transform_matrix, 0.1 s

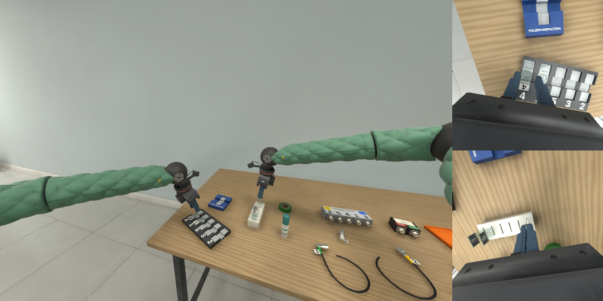R 745 -372 83, 10 12 -99, 77 -64 0, 0. L 773 -52 58, 18 -31 -94, -87 -50 0, 31. Camera 152 -28 495, 93 -26 -26, -27 -96 0
right matrix: 0.630 0.771 0.096 0.745 0.761 -0.637 0.124 -0.372 0.156 -0.005 -0.988 0.083; gripper: 0.000
left matrix: 0.463 -0.869 0.176 0.773 -0.813 -0.495 -0.308 -0.052 0.355 -0.001 -0.935 0.058; gripper: 0.031

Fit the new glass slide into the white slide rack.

right matrix: 0.630 0.770 0.096 0.745 0.760 -0.638 0.124 -0.372 0.157 -0.005 -0.988 0.078
left matrix: 0.463 -0.869 0.176 0.774 -0.813 -0.495 -0.308 -0.053 0.354 -0.001 -0.935 0.058
